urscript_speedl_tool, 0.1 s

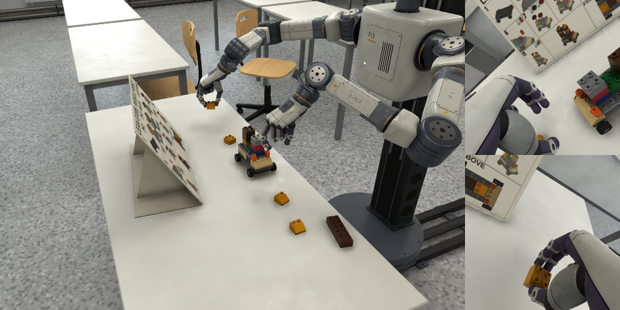R -98 599 1338, 0 100 0, -100 0 -2, 25, tips 15 27 124, 23 68 125, 6 67 125, -10 40 59, -21 39 53. L 117 555 951, -2 100 0, 96 2 29, 43, tips 15 -17 124, 24 -76 125, 6 -76 125, -10 -40 66, -21 -39 58. Base. Camera 1455, -1 53 85, 100 2 0

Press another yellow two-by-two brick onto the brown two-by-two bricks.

speedl(in_tool([0.252, -0.114, -0.068, 0.02, -0.01, -0.36]), a=5) # right
rq_move(227) # right
set_thumb([0.000, 0.000, 0.000]) # right
set_index([0.000, 0.000, 0.000]) # right
set_middle([0.000, 0.000, 0.000]) # right
set_ring([0.000, 0.000, 0.000]) # right
set_little([0.000, 0.000, 0.000]) # right
speedl(in_tool([-0.286, 0.074, 0.042, -0.02, 0.01, 0.16]), a=5) # left
rq_move(138) # left
set_thumb([0.000, 0.000, 0.000]) # left
set_index([0.000, 0.000, 0.000]) # left
set_middle([0.000, 0.000, 0.000]) # left
set_ring([0.000, 0.000, 0.000]) # left
set_little([0.000, 0.000, 0.000]) # left
set_base([0.000, 0.000, 0.00])
